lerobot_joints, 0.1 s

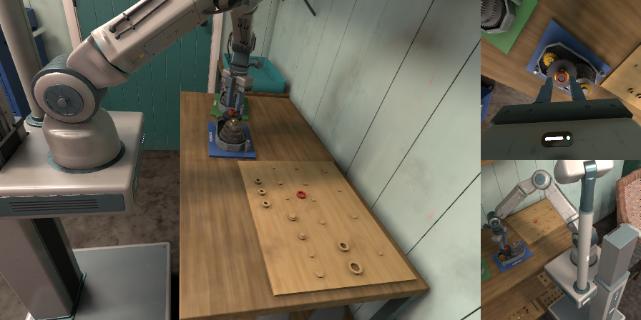R joints 0 49 53 101 134 -55 -143, 476 310 918, -1 0 -100, 58 -82 0, 33. Torso joints 535. Base. Camera 262 -574 1341, 24 77 -59, 97 -19 15
{"j1.pos": 0.1, "j2.pos": 48.6, "j3.pos": 52.9, "j4.pos": 101.1, "j5.pos": 133.8, "j6.pos": -55.4, "j7.pos": -143.2, "grip.pos": 30, "t1.pos": 535.3, "forward.pos": 0.0, "left.pos": 0.0, "turn_left.pos": 0.0}

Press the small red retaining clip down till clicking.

{"j1.pos": 0.1, "j2.pos": 48.6, "j3.pos": 52.9, "j4.pos": 101.0, "j5.pos": 133.8, "j6.pos": -55.4, "j7.pos": -143.3, "grip.pos": 7, "t1.pos": 535.3, "forward.pos": 0.1, "left.pos": 0.0, "turn_left.pos": 0.0}
